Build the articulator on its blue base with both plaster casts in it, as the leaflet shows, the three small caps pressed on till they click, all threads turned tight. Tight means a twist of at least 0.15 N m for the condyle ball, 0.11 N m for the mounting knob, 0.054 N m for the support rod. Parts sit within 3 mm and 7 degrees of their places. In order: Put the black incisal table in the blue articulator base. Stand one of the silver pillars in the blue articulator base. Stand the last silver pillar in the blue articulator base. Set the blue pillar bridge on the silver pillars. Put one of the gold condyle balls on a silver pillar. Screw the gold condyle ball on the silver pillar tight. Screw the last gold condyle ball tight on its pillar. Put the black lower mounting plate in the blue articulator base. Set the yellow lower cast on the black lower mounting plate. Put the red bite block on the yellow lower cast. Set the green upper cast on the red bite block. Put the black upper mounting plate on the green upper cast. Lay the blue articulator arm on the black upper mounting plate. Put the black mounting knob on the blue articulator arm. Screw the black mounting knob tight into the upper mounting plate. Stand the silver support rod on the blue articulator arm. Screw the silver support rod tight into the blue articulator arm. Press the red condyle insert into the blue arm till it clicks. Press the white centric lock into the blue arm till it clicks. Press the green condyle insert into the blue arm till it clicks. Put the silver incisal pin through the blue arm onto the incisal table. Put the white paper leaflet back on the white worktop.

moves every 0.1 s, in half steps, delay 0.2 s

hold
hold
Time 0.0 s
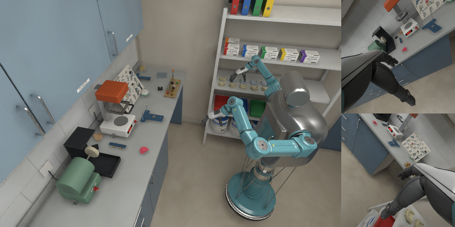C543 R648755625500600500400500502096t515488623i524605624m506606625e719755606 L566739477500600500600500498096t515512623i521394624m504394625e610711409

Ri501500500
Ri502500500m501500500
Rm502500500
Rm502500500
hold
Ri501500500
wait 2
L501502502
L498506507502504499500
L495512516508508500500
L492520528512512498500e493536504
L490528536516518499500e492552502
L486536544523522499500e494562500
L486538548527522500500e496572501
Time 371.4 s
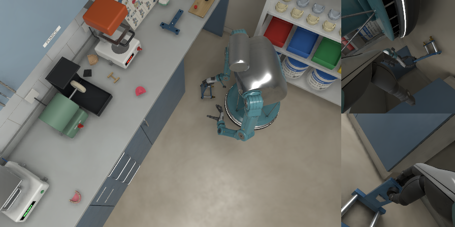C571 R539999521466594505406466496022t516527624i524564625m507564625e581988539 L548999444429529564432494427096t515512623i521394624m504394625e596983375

hold
hold
R497498499499500498500
R494498499498500494500
R493498500500500493500
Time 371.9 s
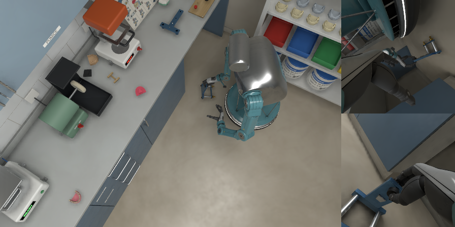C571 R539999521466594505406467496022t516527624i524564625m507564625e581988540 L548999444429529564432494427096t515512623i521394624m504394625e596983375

R493498500500500493500
R493500500500500493500
R491500501499500491500e485494517
R491498501499500491500e484494520
R493498500499502491500
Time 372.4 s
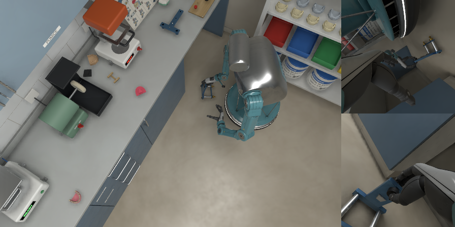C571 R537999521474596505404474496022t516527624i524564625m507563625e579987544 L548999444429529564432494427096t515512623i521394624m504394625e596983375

R493496500500502493500
R493494500500500493500
R494494499500500493500
R494494499500500493500
R494492499500500493500
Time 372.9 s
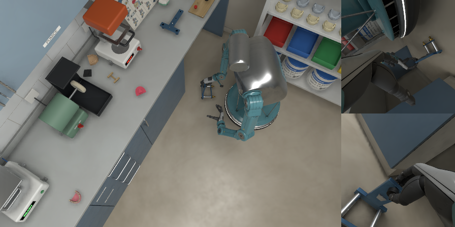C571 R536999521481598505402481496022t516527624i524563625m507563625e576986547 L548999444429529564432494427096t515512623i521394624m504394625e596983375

R496490501
R498488501499500496500
R497488499501500494500
R496488498501500494500
R496490501499500496500
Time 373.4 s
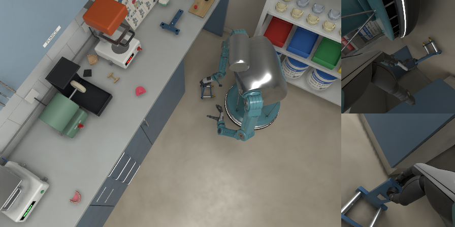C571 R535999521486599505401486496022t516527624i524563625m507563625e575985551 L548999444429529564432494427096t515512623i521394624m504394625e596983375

hold
Rt502522493
R500494500
hold
hold
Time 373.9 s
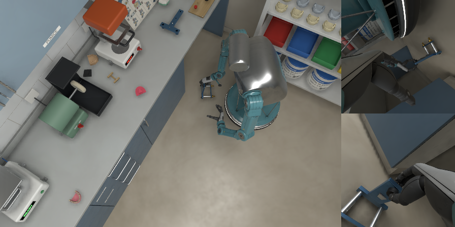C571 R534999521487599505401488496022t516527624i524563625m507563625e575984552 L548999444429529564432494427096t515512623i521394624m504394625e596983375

hold
hold
L496494505502498499500
L487482516506494498500
L472464530513488498500
Rm499492497 L457442543522482497500
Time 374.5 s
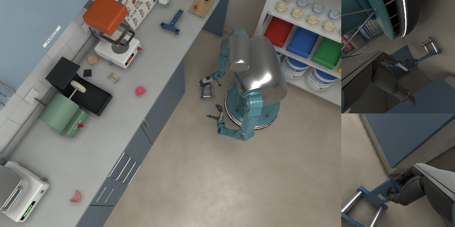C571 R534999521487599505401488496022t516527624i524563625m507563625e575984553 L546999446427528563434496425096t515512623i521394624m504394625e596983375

L443420552530476495500
L432398552537470495500e523510521
L422378545543466493500e531510525
L413358528549464491500e532508527
L412340508555464492500e533508528
